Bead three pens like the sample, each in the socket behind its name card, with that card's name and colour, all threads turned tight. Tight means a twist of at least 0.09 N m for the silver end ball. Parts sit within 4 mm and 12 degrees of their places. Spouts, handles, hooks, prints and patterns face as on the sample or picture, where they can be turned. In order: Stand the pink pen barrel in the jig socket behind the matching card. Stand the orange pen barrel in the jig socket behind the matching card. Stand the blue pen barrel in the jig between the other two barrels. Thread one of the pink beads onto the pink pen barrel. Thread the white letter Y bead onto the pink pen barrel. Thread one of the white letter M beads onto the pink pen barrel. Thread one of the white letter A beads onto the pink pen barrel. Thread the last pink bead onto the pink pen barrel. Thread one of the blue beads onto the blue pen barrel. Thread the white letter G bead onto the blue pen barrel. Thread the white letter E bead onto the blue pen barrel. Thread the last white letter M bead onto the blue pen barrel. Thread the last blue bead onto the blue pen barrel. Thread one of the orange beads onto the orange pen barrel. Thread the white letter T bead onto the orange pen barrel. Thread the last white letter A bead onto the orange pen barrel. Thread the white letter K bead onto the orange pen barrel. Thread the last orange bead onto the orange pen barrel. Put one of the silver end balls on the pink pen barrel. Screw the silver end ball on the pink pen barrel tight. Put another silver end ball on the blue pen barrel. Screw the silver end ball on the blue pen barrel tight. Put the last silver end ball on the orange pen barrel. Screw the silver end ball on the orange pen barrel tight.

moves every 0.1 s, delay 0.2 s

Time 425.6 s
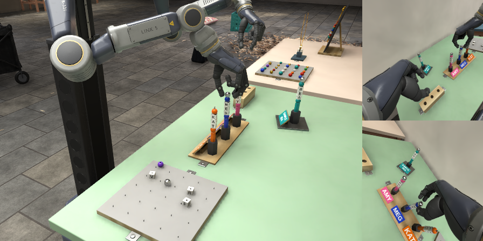C528 R532579455501600500600499497021t515529624i523565625m506565625r490540566l478539560e434547430 L558565533479591464437515576018t515477624i515429626m506457574r490460566l479461559e487558579

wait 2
R497500500t500504500i500495500m500495500
R496500500500501501500
Rt500504500i500495500m500495500
R499499500500501500500t500504500i500495500m500495500
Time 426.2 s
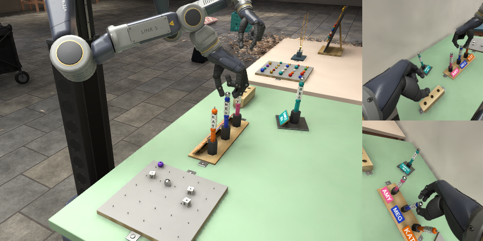C528 R532579455500600500600500496019t515530624i523564625m506564625r490540566l478539560e434547430 L558565533479591464437515576018t515477624i515429626m506457574r490460566l479461559e487558579

R499500499500502500500t500504500i500495500m500495500
Rt500504500i500495500m500495500
R498500500500501500500t500501499i500499499m500499499
R498500500500501500500t501510497i499496498m500496498r500500499l501500499
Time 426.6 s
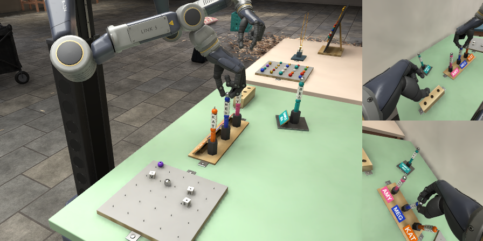C528 R532579455500600500600500494009t515534625i524557626m506558626r490540566l478539560e434547430 L558565534479591464437515576018t515477624i515429626m506457574r490460566l479461559e487558579

R499500500500502500500t502518493i498492496m500493495r500500497l501500497
Rt502522492i498489496m500490495
R499499500500501499500r500500497l501500497
R498499500500502499500r500500497l501501497
